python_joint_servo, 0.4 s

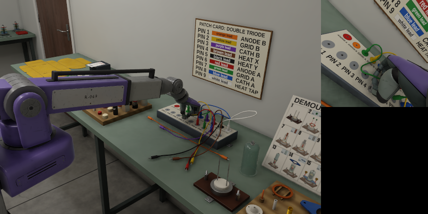R joints 11 80 139 -4 -42 0, 758 -133 51, -1 -7 -100, 98 -17 0, 0, tips 17 38 104, 20 53 103, 6 37 86, -8 31 78, -18 32 71. Torso joints 714. Base. Camera -299 -803 708, 70 56 -43, 63 -78 1
arm.servo_j([0.190, 1.389, 0.139, -0.066, -0.742, -0.004])
arm.gripper.move(0.000)
arm.move_thumb(0.017, 0.038, 0.104)
arm.move_index(0.020, 0.053, 0.103)
arm.move_middle(0.006, 0.037, 0.086)
arm.move_ring(-0.008, 0.031, 0.078)
arm.move_little(-0.018, 0.032, 0.071)
torso.move(0.714)
base.move(0.000, 0.000, 0.000)

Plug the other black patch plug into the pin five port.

arm.servo_j([0.191, 1.396, 0.138, -0.065, -0.748, -0.006])
arm.gripper.move(0.001)
arm.move_thumb(0.018, 0.042, 0.101)
arm.move_index(0.021, 0.048, 0.099)
arm.move_middle(0.006, 0.036, 0.084)
arm.move_ring(-0.008, 0.030, 0.075)
arm.move_little(-0.017, 0.032, 0.069)
